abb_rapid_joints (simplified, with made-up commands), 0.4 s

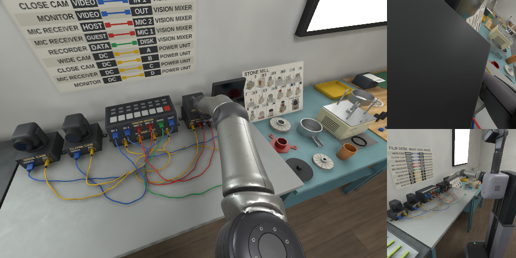R joints 100 52 17 44 117 51 -67, 473 -602 15, 28 7 -96, -49 -84 -21, 2, tips 12 29 89, 15 50 93, 5 37 53, -8 37 47. Torso joints 826. Base. Head -49 45. Camera 104 -64 641, 46 -53 -71, -75 -66 0
MoveAbsJ [99.9,52.1,16.9,43.7,117.0,50.5,-67.0], v10, fine, tool0;
g_MoveTo 1.9;
Set_thumb [12.1,29.3,89.4];
Set_index [15.2,50.4,93.0];
Set_middle [5.5,37.2,53.1];
Set_ring [-8.3,36.6,46.8];
Set_torso [825.9];
Set_base [0.0,0.0,0.0];
Set_head [-49.0,45.0];

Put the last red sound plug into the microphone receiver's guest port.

MoveAbsJ [107.7,50.2,11.4,49.0,110.8,54.4,-61.6], v100, fine, tool0;
g_MoveTo 16.4;
Set_thumb [11.7,16.3,90.1];
Set_index [13.9,63.3,91.0];
Set_middle [5.5,36.2,57.1];
Set_ring [-8.3,35.6,50.9];
Set_base [-0.2,0.0,0.0];
